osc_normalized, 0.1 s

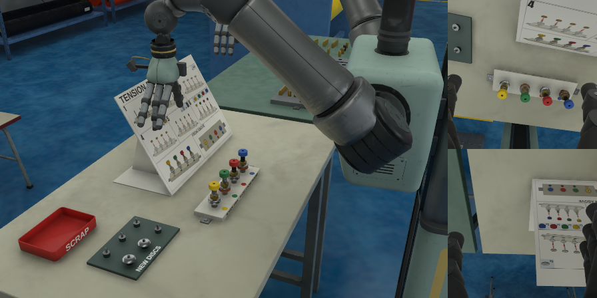R 529 -400 304, 0 0 -100, 0 100 0, 126, tips 0 -75 145, 23 74 147, 0 74 147, -23 74 147. L 560 32 239, 0 0 -100, 0 -100 0, 126, tips 0 76 145, 23 -102 129, 0 -74 147, -23 -102 129. Base. Camera 89 1028 701, 27 -84 -46, -95 -30 -1

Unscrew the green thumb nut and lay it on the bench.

[0.000, 0.000, 0.000, 0.000, 0.000, 0.000, -1.00, 0.000, 0.000, 0.000, 0.000, 0.000, 0.000, 0.000, 0.000, 0.000, 0.000, 0.000, 0.000, -0.055, -0.010, -0.039, 0.005, 0.005, -0.126, -1.00, 0.000, -0.014, 0.001, 0.000, 0.000, 0.000, 0.000, 0.012, 0.000, 0.000, 0.000, 0.000, 0.000, 0.000, 0.000]
